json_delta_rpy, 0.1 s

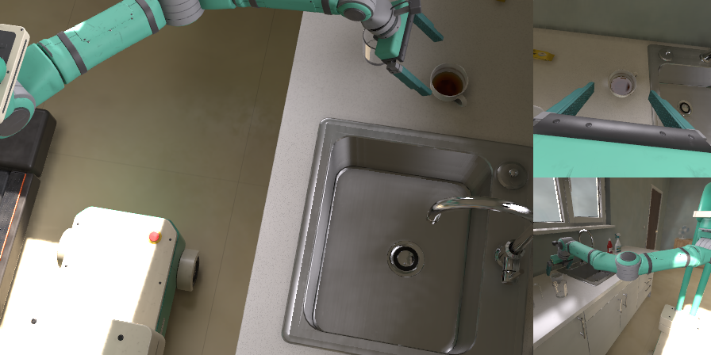R 384 -852 1028, -4 -63 -77, -100 7 0, 128. Camera -446 -751 2585, 31 13 -94, 19 -98 -7

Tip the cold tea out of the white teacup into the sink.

{"arm": {"position": {"x": 0.2, "y": -0.9, "z": 0.0}, "rotation": {"roll": -0.1, "pitch": 0.2, "yaw": 0.1}}}
